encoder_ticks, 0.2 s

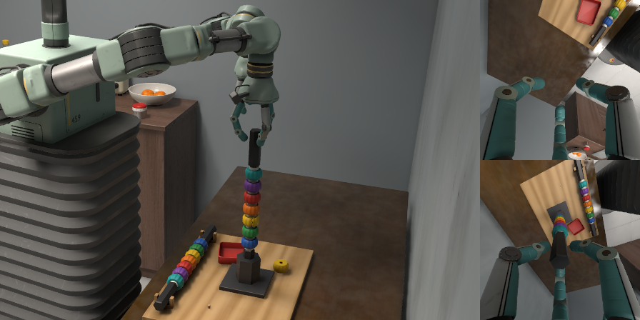R joints 114 -4 -105 58 -97 109 68, 549 61 420, 0 0 -100, -71 70 0, 37, tips 0 -26 146, 23 13 146, -23 13 146. L joints 106 58 -84 114 -136 141 -112, 433 335 407, 6 14 -99, -40 -90 -15, 57, tips 0 37 147, 32 -18 147, -32 -18 147. Torso joints 429. Base. Camera 1036 -1240 925, -35 86 -38, 92 39 5
3344,2006,859,2703,947,3293,2818,37,0,-26,146,23,13,146,-23,13,146,3252,2711,1095,3349,499,3648,775,57,0,37,147,32,-18,147,-32,-18,147,429,0,0,2048

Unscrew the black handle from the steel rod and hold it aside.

3339,2008,869,2705,934,3300,3251,36,0,-25,146,22,13,146,-22,13,146,3252,2711,1095,3349,499,3648,775,58,0,37,147,32,-18,147,-32,-19,147,429,0,0,2048
